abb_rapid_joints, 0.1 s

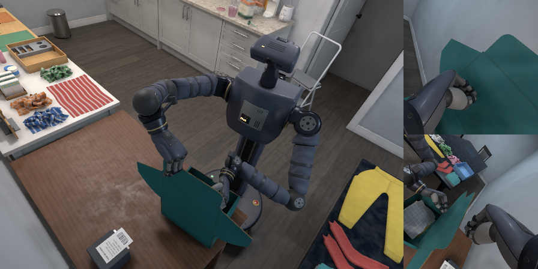R joints 104 17 -66 49 108 -92 -52, 630 -69 445, 14 0 -99, 0 100 0, 0, tips 15 41 124, 22 51 126, 4 49 125, -13 51 121, -28 53 109. L joints 41 21 -66 119 -34 -89 154, 570 34 253, 86 -50 -14, -50 -86 0, 0, tips 15 -41 124, 21 -51 126, 4 -50 125, -12 -51 121, -28 -53 109. Torso joints 703. Base. Camera 993 201 1057, -63 -32 -71, -55 83 11
T_ROB_R: MoveAbsJ [103.8,16.9,-65.5,49.2,107.6,-91.9,-52.0], vmax, fine, tool0;
T_ROB_R: g_MoveTo 0.0;
T_ROB_R: Set_thumb [14.7,41.2,124.1];
T_ROB_R: Set_index [21.5,51.1,125.9];
T_ROB_R: Set_middle [3.7,49.4,125.3];
T_ROB_R: Set_ring [-13.0,50.9,121.2];
T_ROB_R: Set_little [-27.8,53.3,109.4];
T_ROB_L: MoveAbsJ [40.7,21.4,-66.1,118.8,-33.7,-89.4,154.5], vmax, fine, tool0;
T_ROB_L: g_MoveTo 0.0;
T_ROB_L: Set_thumb [14.8,-40.9,124.2];
T_ROB_L: Set_index [21.3,-51.0,125.7];
T_ROB_L: Set_middle [4.5,-50.4,124.8];
T_ROB_L: Set_ring [-12.3,-50.9,121.4];
T_ROB_L: Set_little [-27.6,-53.0,109.1];
Set_torso [702.6];
Set_base [0.0,0.0,0.0];

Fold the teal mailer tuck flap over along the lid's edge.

T_ROB_R: MoveAbsJ [101.4,18.6,-65.4,52.9,106.9,-90.0,-51.1], vmax, fine, tool0;
T_ROB_R: Set_thumb [15.0,44.2,123.3];
T_ROB_R: Set_index [21.1,48.0,124.9];
T_ROB_R: Set_middle [3.8,48.9,125.1];
T_ROB_R: Set_ring [-12.9,50.8,121.1];
T_ROB_R: Set_little [-27.7,53.3,109.4];
T_ROB_L: MoveAbsJ [41.0,21.0,-65.7,117.3,-33.3,-88.3,154.7], vmax, fine, tool0;
T_ROB_L: Set_thumb [15.7,-43.7,123.5];
T_ROB_L: Set_index [20.9,-47.7,124.4];
T_ROB_L: Set_middle [4.5,-50.2,124.7];
T_ROB_L: Set_ring [-12.3,-50.8,121.5];
T_ROB_L: Set_little [-27.6,-52.5,109.1];
